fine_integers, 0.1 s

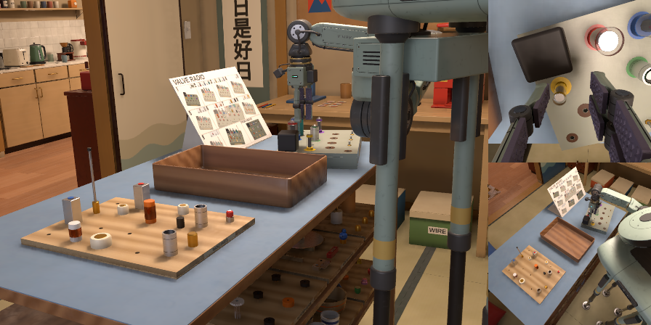R 636 -144 152, 1 -1 -100, 39 -92 1, 42. Base. Camera -557 1004 439, 77 -59 -25, -62 -78 -4
63562,-14414,15188,30719,6153,104,4219,0,0,0

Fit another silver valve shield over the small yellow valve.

61220,-9323,15388,30796,6187,37,4217,-3,-20,-1
